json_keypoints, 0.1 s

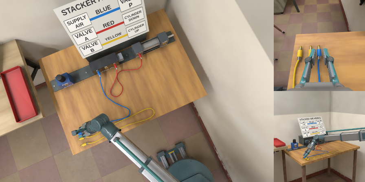R 751 509 35, 0 71 -70, 100 -1 -1, 23. Base. Camera 693 171 1090, 14 -6 -99, -41 -91 0
{"arm": {"points": [750.9, 423.9, 119.2, 729.5, 509.4, 35.0, 772.3, 509.1, 34.7]}, "base": [0.0, 0.0, 0.000]}

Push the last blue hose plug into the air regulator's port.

{"arm": {"points": [751.0, 425.3, 105.7, 729.7, 510.8, 21.5, 772.4, 510.5, 21.2]}, "base": [-0.1, 0.0, 0.000]}
